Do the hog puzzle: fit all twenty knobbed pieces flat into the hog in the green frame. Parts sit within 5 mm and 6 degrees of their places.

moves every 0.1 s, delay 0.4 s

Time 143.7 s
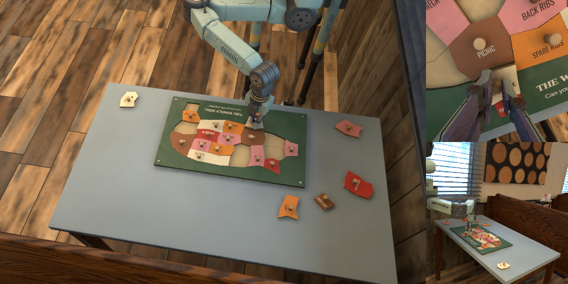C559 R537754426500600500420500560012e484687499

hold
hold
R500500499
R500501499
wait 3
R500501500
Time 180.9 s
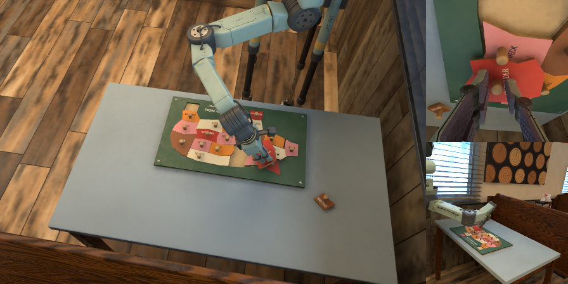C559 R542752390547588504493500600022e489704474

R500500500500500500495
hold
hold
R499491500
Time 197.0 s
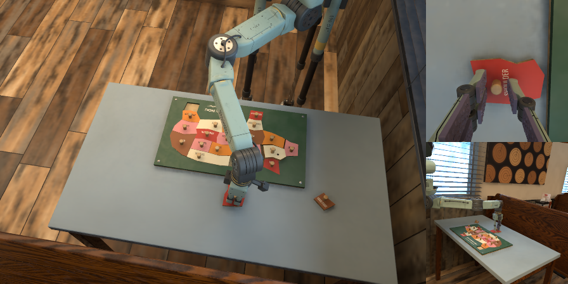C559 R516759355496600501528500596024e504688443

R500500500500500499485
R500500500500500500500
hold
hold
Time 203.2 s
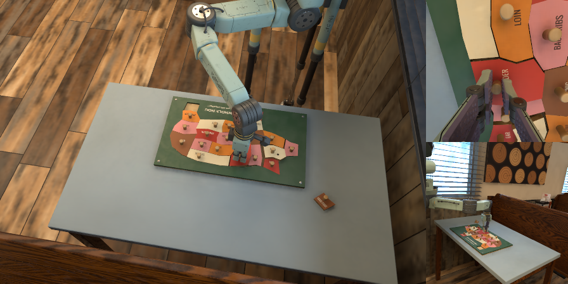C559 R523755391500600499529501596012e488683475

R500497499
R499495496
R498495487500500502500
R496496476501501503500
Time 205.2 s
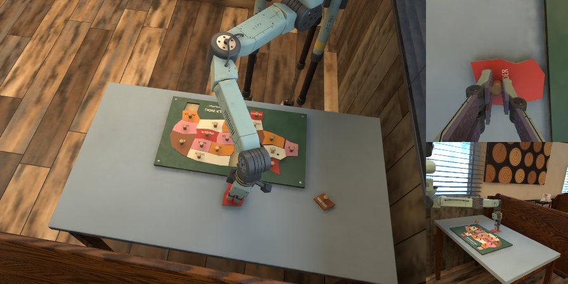C559 R516758355485599502531503595012e506685441

R500506500
R500505500
R500503500
R500500500
hold
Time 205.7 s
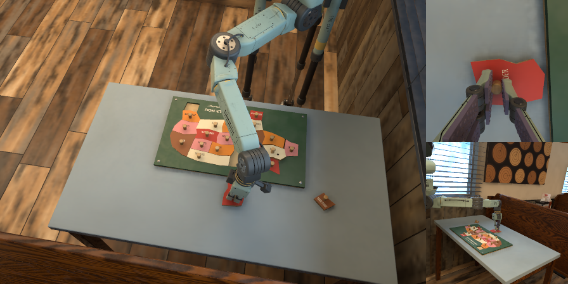C559 R516759355485599502531502595012e506686441

hold
hold
hold
hold
R500500500500500500516
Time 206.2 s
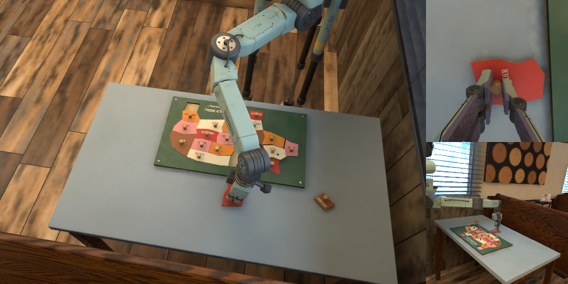C559 R516759355485599502531503595012e506685441

hold
hold
hold
hold
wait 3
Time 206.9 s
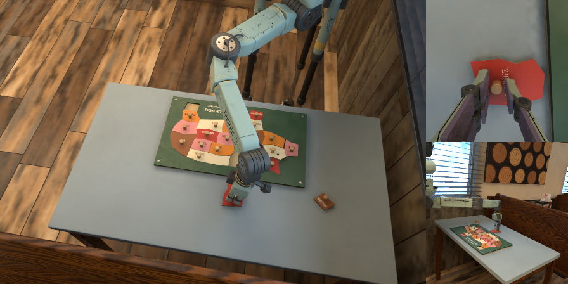C559 R516759355485599502531503595028e506685441

R500500500500500496500
R499500500499500492495
R498500500498500490500
R499500500498500490500
R500500500
R500500500500500498500
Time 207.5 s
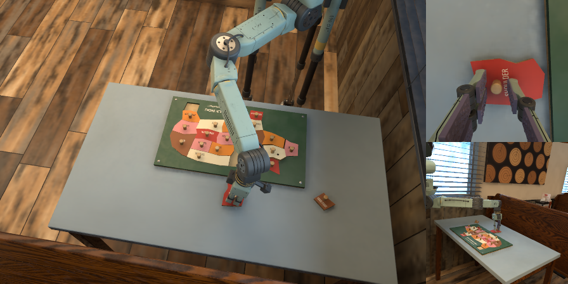C559 R517759355489599502531501595028e505687442

hold
R500500500500500500485
hold
hold
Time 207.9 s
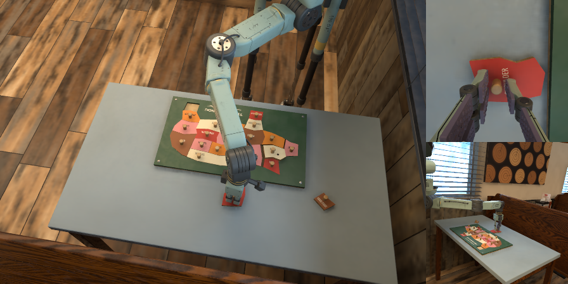C559 R516759355500600500531500595023e503689444

hold
hold
hold
R500500500500500500495
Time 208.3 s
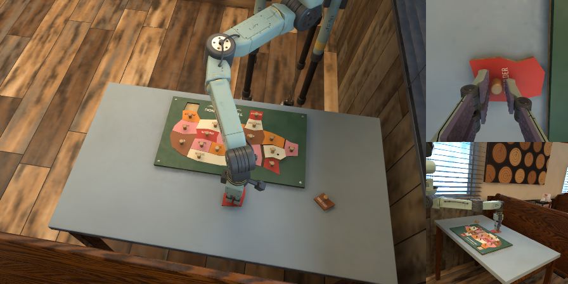C559 R516759355500600500531500595015e503689444

hold
hold
hold
hold
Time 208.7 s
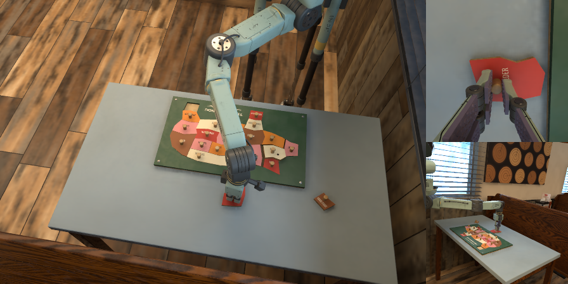C559 R516759355500600500531500595012e503689444

R500484501
R500470503
R502468513
R505478524
R506488538
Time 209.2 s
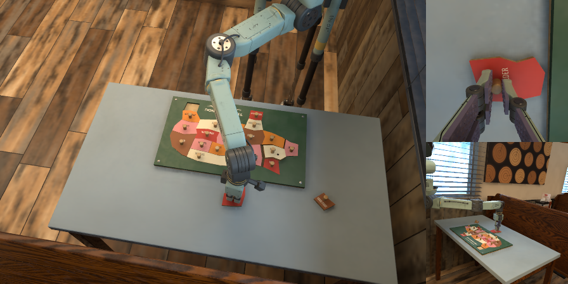C559 R516759355500600500531500595012e503689444

R508493548
R509497553
R509499552
R507501543
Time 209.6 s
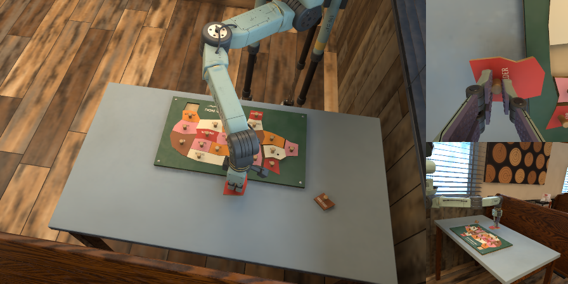C559 R518747365499600499531501595012e498681453

R505502532
R503506519
R502512509
R501518502
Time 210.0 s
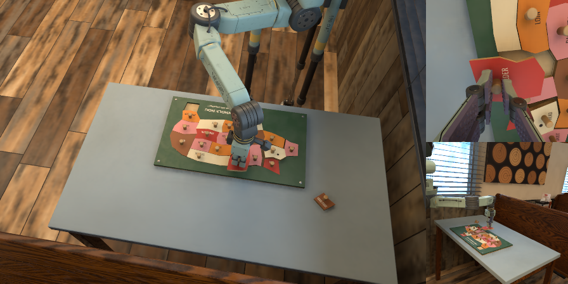C559 R521746386499600499531501595012e490678471

R500521500
R500514500500499500500
hold
hold
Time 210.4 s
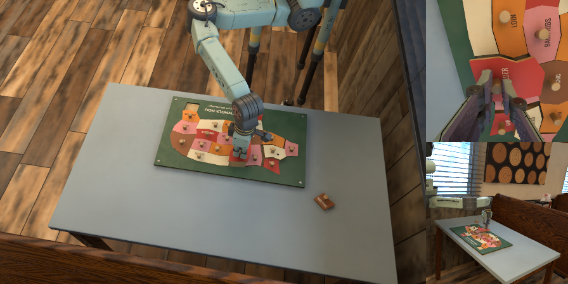C559 R522751391500600500531500595012e489680474

hold
R500498500496501503500
R500496500493501505500
R500496500494500504500
hold
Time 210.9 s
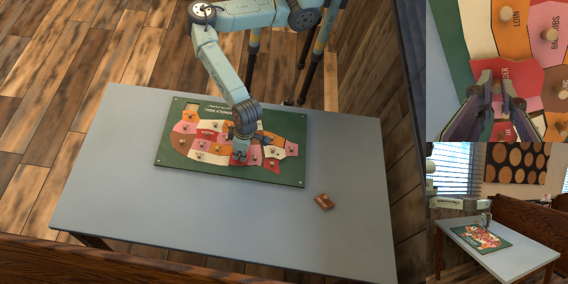C559 R522754391500600500530500595012e488682474

hold
hold
hold
R500502500
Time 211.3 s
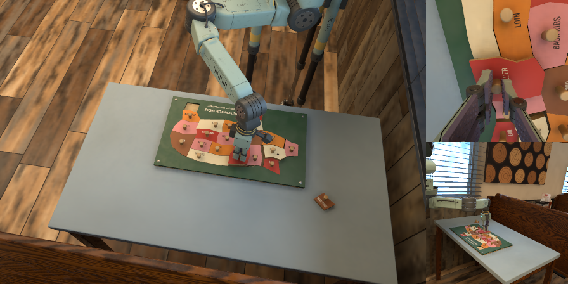C559 R522753391495600493530508595012e488680477

R500504500
R501504501
R503502502
R503501502
hold
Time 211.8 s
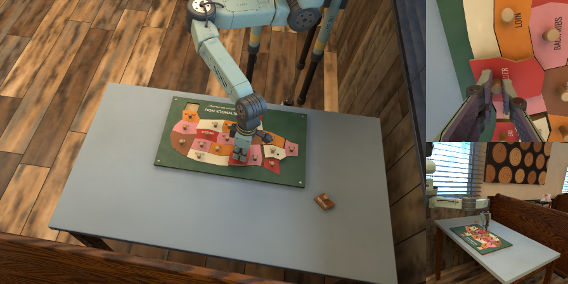C559 R522754391495600493530508595012e488680477

R500502500501500500500
R500504499503500498500
R499505499504500497500
R499505498503500497500
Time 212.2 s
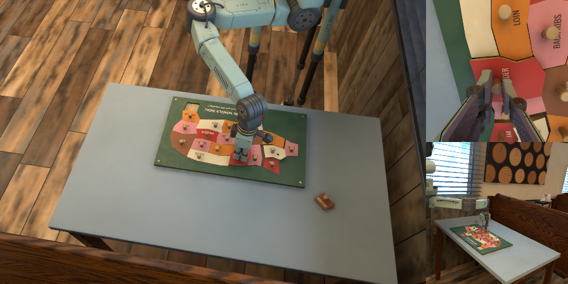C559 R523754391495600493530508595012e488680477

R499506499503500498500
R499506499502500499500
R500506500501500499500
R500500500500500500500
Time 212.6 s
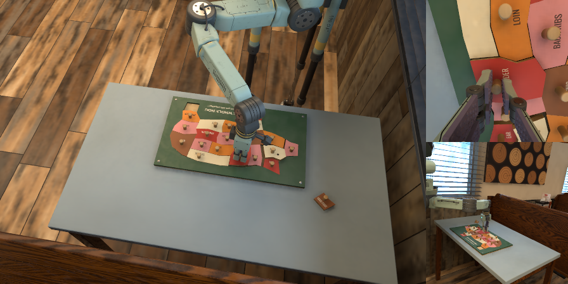C559 R523756391498600497530503595012e488681475

hold
hold
hold
hold
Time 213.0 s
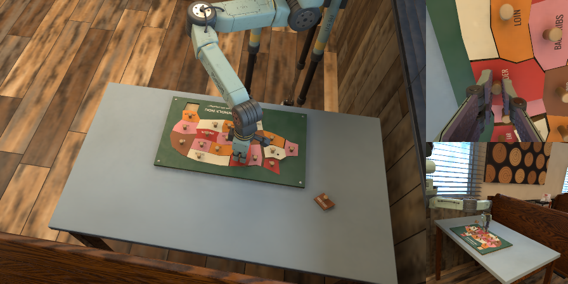C559 R522756391500600499530501595012e488682474

hold
R501495500
R501490500
R500491500
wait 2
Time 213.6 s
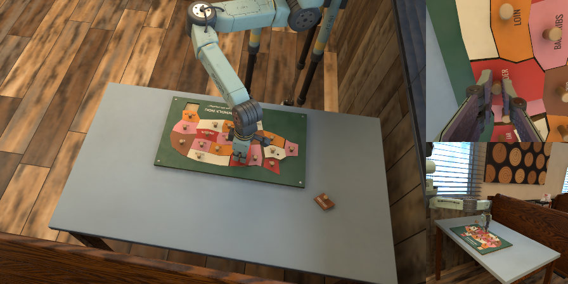C559 R522756391500600500530501595012e488682474

R500500500
hold
hold
R501501499509500511500
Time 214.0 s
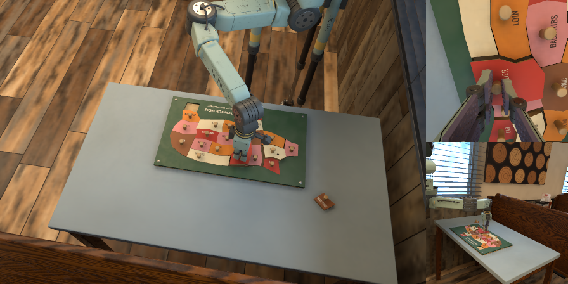C559 R523753391500600500530501595012e488681474

R502502498517501521500
R503500496513500517500
hold
hold
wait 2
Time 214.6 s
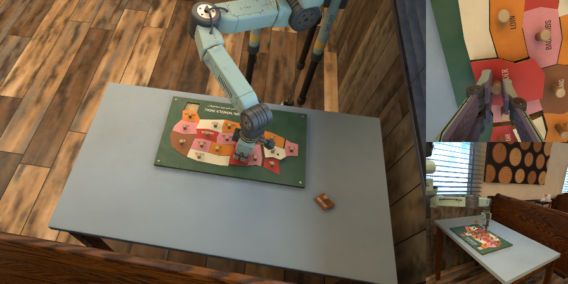C559 R523754390482597514532492595012e495675460

hold
hold
R500501500
R500504500500500501500
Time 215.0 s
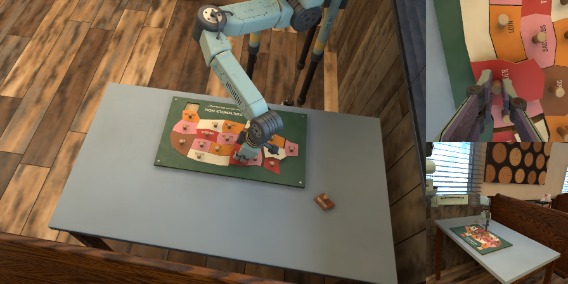C559 R523754390480597516531491595012e495675459

R500505500
R501504499
R501503497
hold
hold
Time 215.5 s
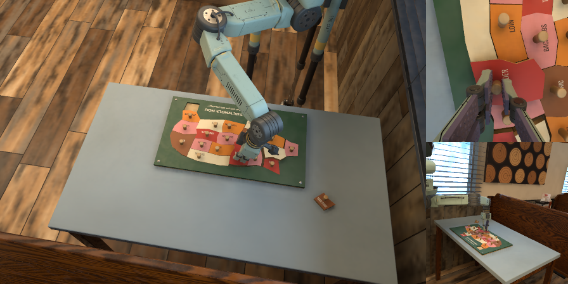C559 R523755390479597515531492595012e495675459

R500503501497500498500
R500505503494500497500
R499506504492500497500
R499506503493500497500
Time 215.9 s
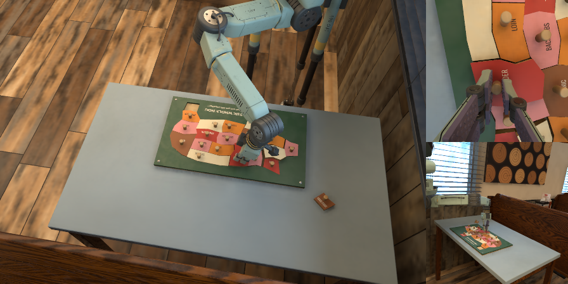C559 R523755389479597515531492595012e496676458

R500507502495500497500
R500500499501500501500
R500500499
R500501499502500501500
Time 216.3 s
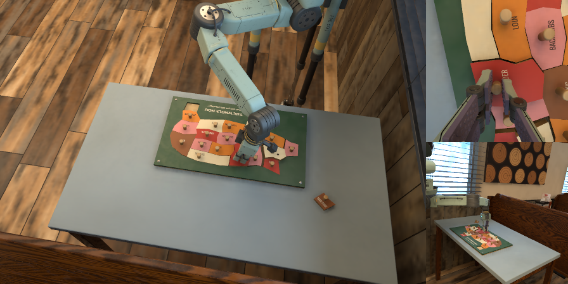C559 R523756390483598505531501595012e492676466

hold
hold
hold
R500498500
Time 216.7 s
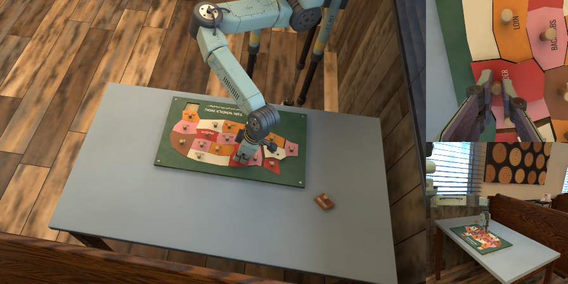C559 R523756390482598505531501595012e493676465

R500496500
hold
R500498500
hold
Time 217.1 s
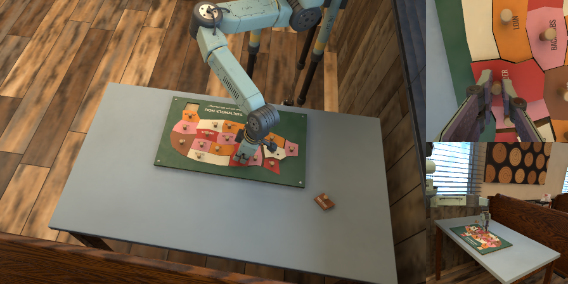C559 R523756390482598505531500595012e492676465

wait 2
R501498502498500509500
R502497504497500517500
R503497503498500515500
hold
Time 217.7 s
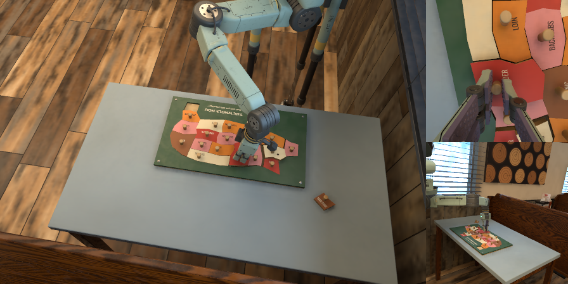C559 R523755390482598506531500595012e493676465

hold
hold
hold
hold
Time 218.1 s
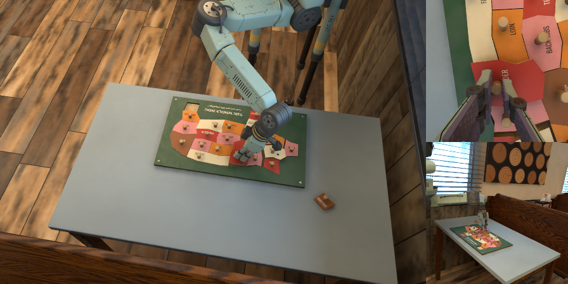C559 R524754391465594503530508595012e496671461

hold
R500500501
hold
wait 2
R500502500
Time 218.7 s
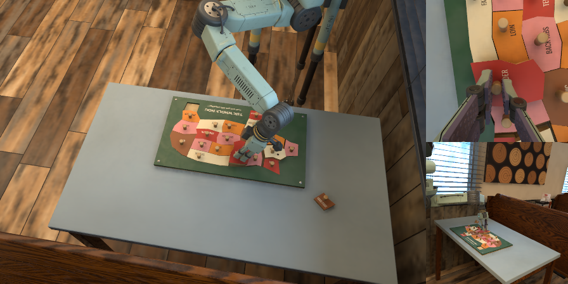C559 R524754391466594503531508595012e495671461

R500504500
R501505500
R502504499
R504503499
hold
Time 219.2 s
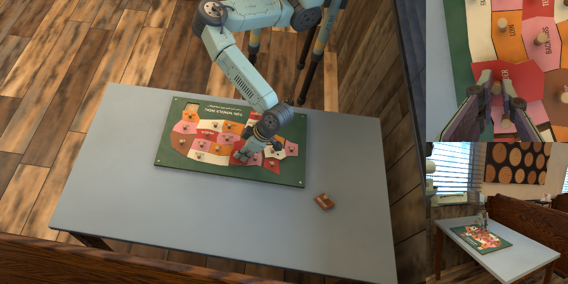C559 R523754392466594503531508595012e495671461

R502502500500500499500
R499504500500500496500
R498506500500500493500
R497507500500500492500
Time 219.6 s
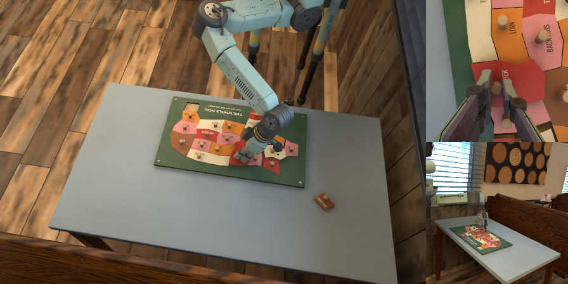C559 R524755391466594503531508595012e496671460

R498507500501500492500
R501500500500500502500
hold
hold
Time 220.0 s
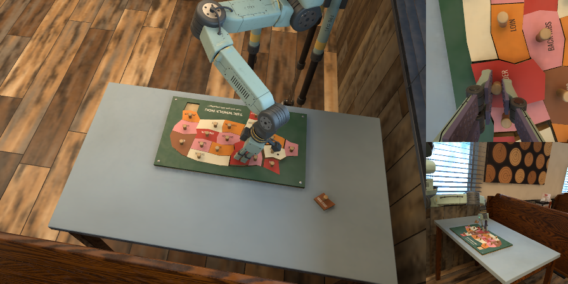C559 R524756391474597503531505595012e494674464

hold
hold
hold
R499499500
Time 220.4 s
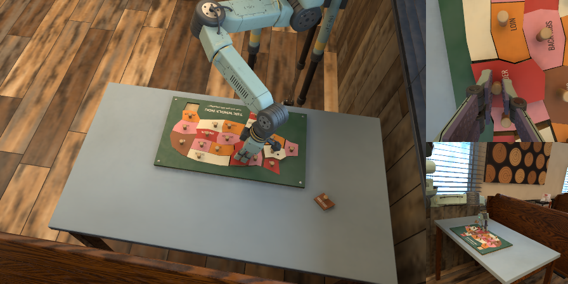C559 R524756391472596503531506595012e494673463

R499498500
R500497499
hold
hold
hold
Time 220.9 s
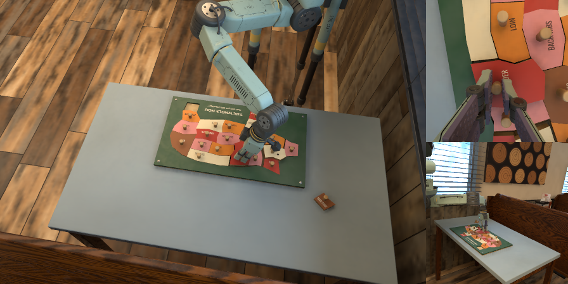C559 R524756391473596503531506595012e494673463

R500489500
R499479497
R498478487501500499500
R496485476
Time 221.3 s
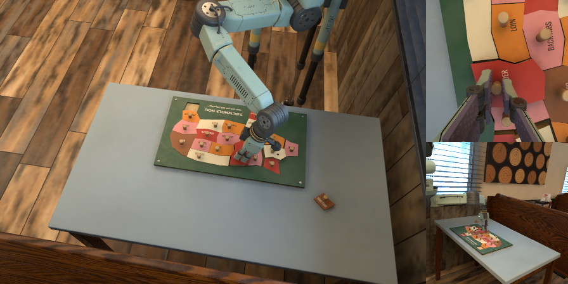C559 R524755391473596503531506595012e494673463

R494493462500500498500
R492496451
R491499446500500498500
R492501448
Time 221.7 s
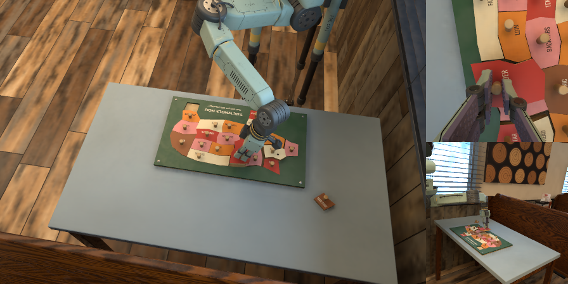C559 R523747386474596504531505595012e496670461

R493502456499500499500
R495503468499500499500
R496509481499500498500
R498517491
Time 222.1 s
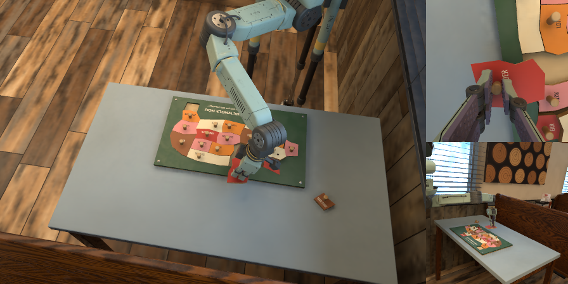C559 R519746364477597505532502595012e504674446

R499526497
R501529500
R501521500
R500507500
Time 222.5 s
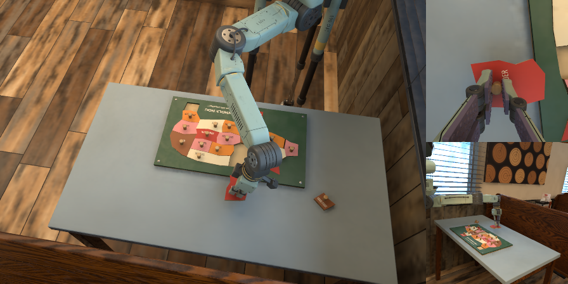C559 R518749355479598505532502595012e509677440

hold
hold
hold
hold
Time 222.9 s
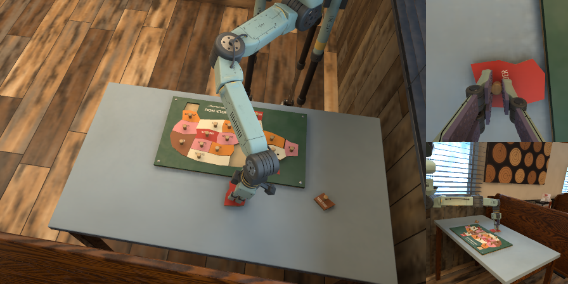C559 R518758355479598504532503595012e509683439

R500501500
R500503500
R500505500
R500506500
hold
R500500500
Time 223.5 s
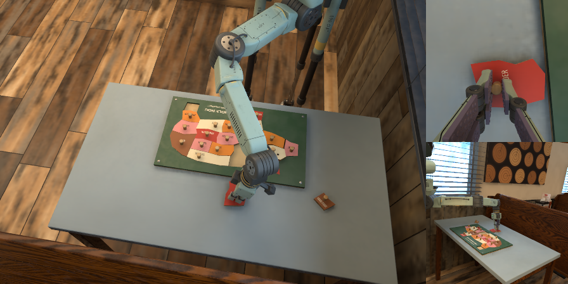C559 R518758355479598504532503595012e509683439

hold
hold
hold
hold
